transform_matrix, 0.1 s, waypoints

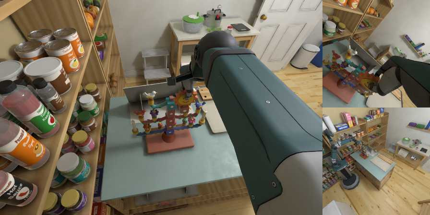R 58 620 422, 6 -1 -100, -6 100 -1, 5, tips 16 32 124, 16 58 125, 7 45 63. Base. Head 86 49. Camera -54 251 776, 5 66 -75, 100 -7 0
matrix: -0.997 -0.060 0.057 0.058 -0.061 0.998 -0.010 0.620 -0.057 -0.013 -0.998 0.422; gripper: 0.005; thumb: 0.016 0.032 0.124; index: 0.016 0.058 0.125; middle: 0.007 0.045 0.063
base: 0.000 0.000 0.000
head: 1.499 0.850

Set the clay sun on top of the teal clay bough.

matrix: -0.996 -0.061 0.058 0.036 -0.062 0.998 -0.004 0.658 -0.058 -0.007 -0.998 0.443; gripper: 0.000; thumb: 0.015 0.037 0.123; index: 0.017 0.052 0.123; middle: 0.007 0.044 0.064
head: 1.487 0.850
